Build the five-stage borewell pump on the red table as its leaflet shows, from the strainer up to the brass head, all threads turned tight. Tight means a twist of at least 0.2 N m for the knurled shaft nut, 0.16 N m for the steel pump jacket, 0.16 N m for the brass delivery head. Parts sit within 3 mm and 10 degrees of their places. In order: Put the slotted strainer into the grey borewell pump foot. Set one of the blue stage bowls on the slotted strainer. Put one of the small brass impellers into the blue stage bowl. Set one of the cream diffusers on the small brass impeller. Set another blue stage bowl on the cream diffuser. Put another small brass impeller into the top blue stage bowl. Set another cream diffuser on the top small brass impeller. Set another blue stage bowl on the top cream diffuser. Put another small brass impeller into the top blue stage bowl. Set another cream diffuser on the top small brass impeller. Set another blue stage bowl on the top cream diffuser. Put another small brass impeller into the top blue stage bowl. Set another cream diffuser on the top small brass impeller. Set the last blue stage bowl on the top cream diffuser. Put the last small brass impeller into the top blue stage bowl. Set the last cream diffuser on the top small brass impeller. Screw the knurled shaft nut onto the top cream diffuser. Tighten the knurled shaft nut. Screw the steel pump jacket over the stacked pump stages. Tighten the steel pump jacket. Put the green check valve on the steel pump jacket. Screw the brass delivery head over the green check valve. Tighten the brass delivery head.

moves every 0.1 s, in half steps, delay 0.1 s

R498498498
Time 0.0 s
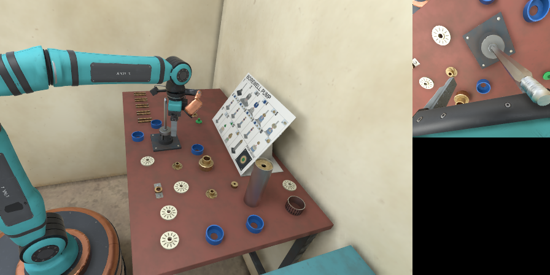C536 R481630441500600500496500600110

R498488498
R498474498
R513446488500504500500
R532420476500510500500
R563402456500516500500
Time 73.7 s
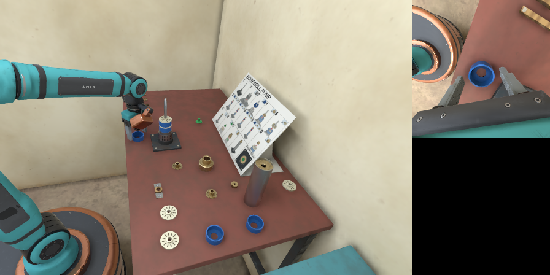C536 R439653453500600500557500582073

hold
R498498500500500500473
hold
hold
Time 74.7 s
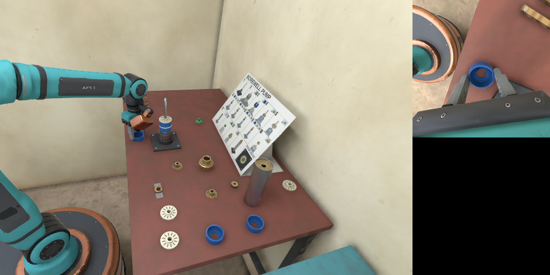C536 R439653453500600500557500582051

R504380499
R511346498
R517328498
R526320495
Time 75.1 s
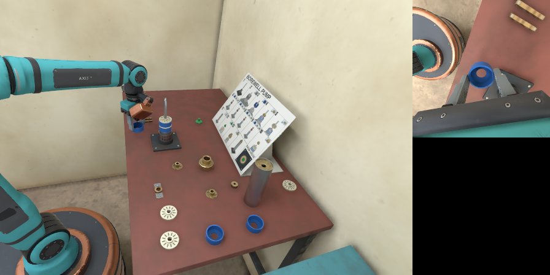C536 R440638453500600500557500582051

R538320494
R557326492
R580340489
R607376487
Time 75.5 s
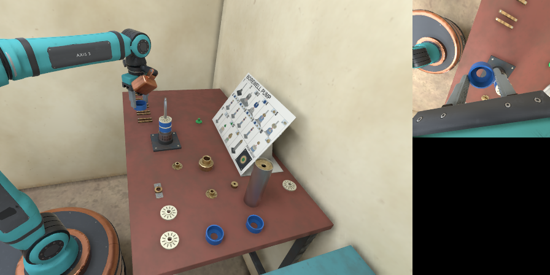C536 R445610452500600500557500582051

R628418485
R620462485
R595490488
R555502492
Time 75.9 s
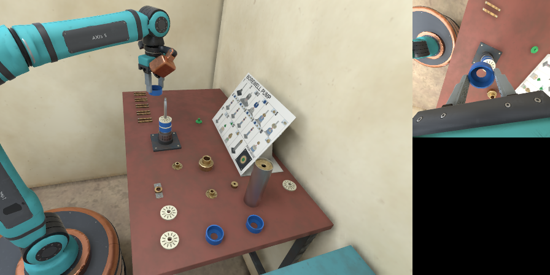C536 R463594451499600500557500582051

R526504493
hold
hold
R500498498
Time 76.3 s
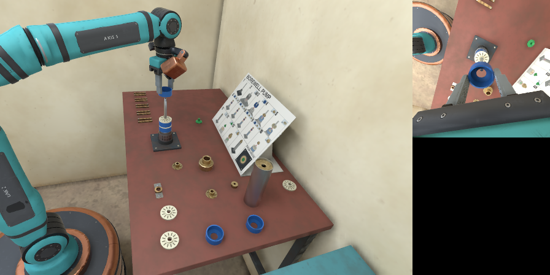C536 R470595450500600500557500582051

hold
hold
hold
R496512499
R496530499
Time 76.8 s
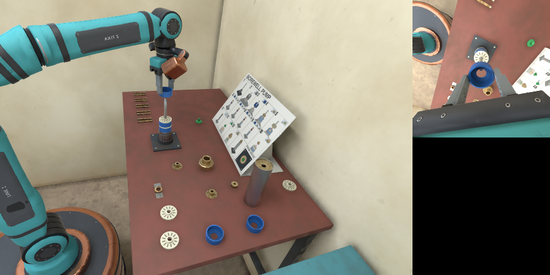C536 R470595450500600500557500582051

R496560499
R496582499
R497598497
R498602498
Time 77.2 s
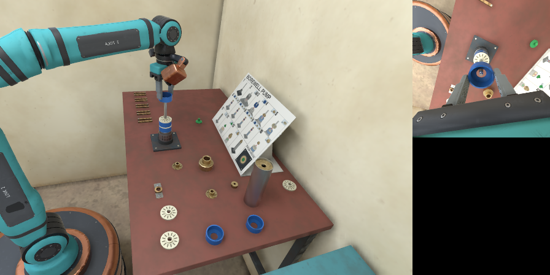C536 R470602450500600500557500582051

R498590498
R498574498
R498552498
R497536497
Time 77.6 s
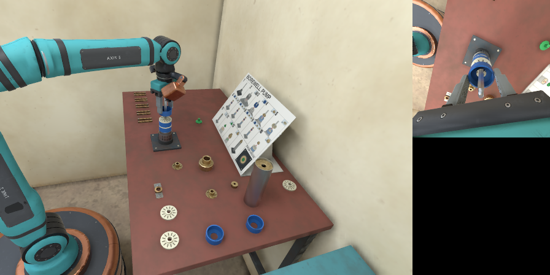C536 R470617450500600500557500582051

R498520498
hold
hold
hold
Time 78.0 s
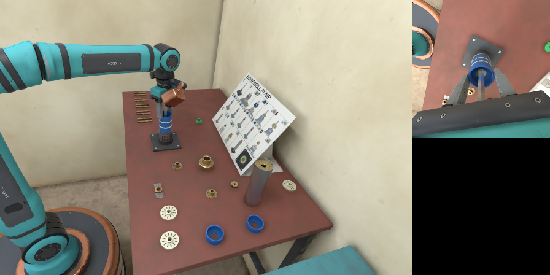C536 R470622450500600500557500582051

hold
R498498500500500500515
hold
hold
hold
